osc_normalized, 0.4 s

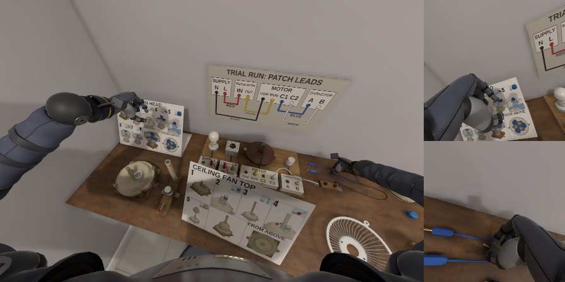R 501 -662 15, 3 3 -100, 78 -63 0, 7, tips 15 31 125, 15 63 126, 6 44 74, -10 40 66, -21 39 60. L 538 252 374, 30 -25 -92, -95 0 -31, 14, tips 15 -26 124, 15 -67 125, 6 -44 74, -10 -40 66, -22 -39 60. Base. Head 0 50. Camera 126 2 712, 64 0 -76, 0 -100 0

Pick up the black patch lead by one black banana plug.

[0.000, 0.000, 0.000, 0.000, 0.000, 0.000, 1.00, 0.000, -0.006, -0.002, 0.001, -0.014, -0.002, 0.000, 0.000, 0.000, 0.000, 0.000, 0.000, 0.000, 0.000, 0.000, 0.000, 0.000, 0.000, 0.000, 0.000, 0.000, 0.72, 0.000, 0.000, 0.000, 0.000, 0.000, 0.000, 0.000, 0.000, 0.000, 0.000, 0.000, 0.000, 0.000, 0.000, 0.000, 0.000, 0.000, 0.000, 0.000, 0.000]
